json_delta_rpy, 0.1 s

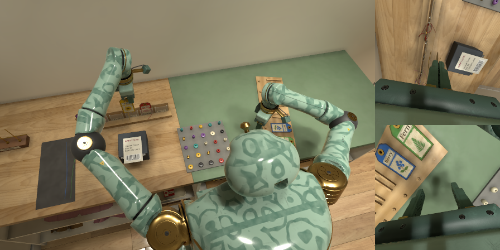R 439 -253 83, -8 -4 -100, -60 80 2, 59. L 618 278 214, 0 0 -100, -100 4 0, 1. Base. Camera 28 221 964, 48 -15 -86, -26 -97 2

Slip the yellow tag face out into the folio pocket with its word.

{"right": {"position": {"x": 1.8, "y": -19.6, "z": -2.9}, "rotation": {"roll": -2.4, "pitch": 1.9, "yaw": 7.8}}, "left": {"grip": 0.00}}
